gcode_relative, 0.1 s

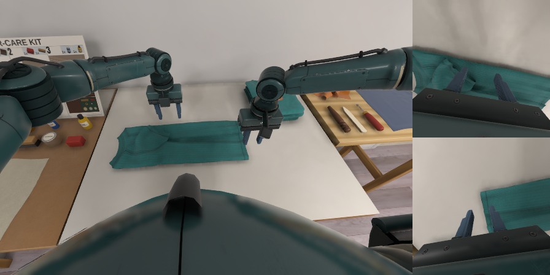R 426 -189 862, -1 0 -100, 1 100 0, 35. L 584 84 847, -1 0 -100, -1 -100 0, 60. Base. Head -6 52. Camera 104 -7 1301, 62 -6 -78, -10 -100 0

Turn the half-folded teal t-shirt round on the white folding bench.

T1 G91 G1 X0.7 Y2.9 Z0.0 A0.0 B0.0 C0.3 S35.2
M100 (base) 0.0 -1.0 -0.1
